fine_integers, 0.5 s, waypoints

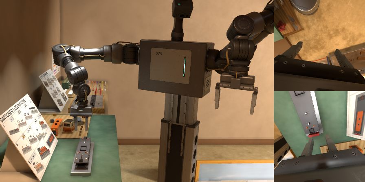R 355 -383 96, 0 0 -100, 54 -84 0, 41. L 440 366 349, 0 0 -100, 0 100 0, 110. Base. Camera 1477 489 605, -88 -44 -21, -45 89 4
35529,-38310,9570,-30099,-8880,-34,4060,43975,36626,34907,7,-31409,9,11000,0,0,0

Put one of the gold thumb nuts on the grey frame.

19630,-50856,9145,-30120,-8891,13,4060,43948,36631,34910,7,-31415,1,11000,-1,-3,4
